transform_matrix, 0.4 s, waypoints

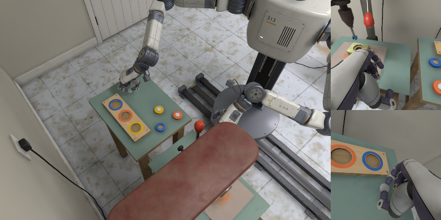R 591 -483 765, 6 0 -100, 69 -72 4, 7, tips 18 30 107, 18 62 108, 7 44 66, -10 40 59, -21 40 53. L 556 -50 812, 15 -55 -82, -97 -26 0, 33, tips 15 -14 109, 16 -80 109, 6 -44 74, -10 -40 66, -22 -40 59. Base. Camera 1076 112 1734, -43 -33 -84, -58 81 -3
right matrix: 0.721 0.691 0.056 0.591 0.692 -0.722 0.000 -0.483 0.041 0.039 -0.998 0.765; gripper: 0.007; thumb: 0.018 0.030 0.107; index: 0.018 0.062 0.108; middle: 0.007 0.044 0.066; ring: -0.010 0.040 0.059; little: -0.021 0.040 0.053
left matrix: 0.212 -0.965 0.152 0.556 -0.791 -0.261 -0.553 -0.050 0.574 -0.002 -0.819 0.812; gripper: 0.033; thumb: 0.015 -0.014 0.109; index: 0.016 -0.080 0.109; middle: 0.006 -0.044 0.074; ring: -0.010 -0.040 0.066; little: -0.022 -0.040 0.059
base: 0.000 0.000 0.000

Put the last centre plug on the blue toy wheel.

right matrix: 0.569 0.815 0.107 0.616 0.809 -0.579 0.101 -0.387 0.144 0.029 -0.989 0.764; gripper: 0.000; thumb: 0.018 0.037 0.104; index: 0.019 0.054 0.104; middle: 0.007 0.044 0.063; ring: -0.010 0.042 0.056; little: -0.021 0.040 0.052
left matrix: 0.212 -0.965 0.151 0.557 -0.791 -0.261 -0.554 -0.049 0.574 -0.002 -0.819 0.812; thumb: 0.016 -0.014 0.109
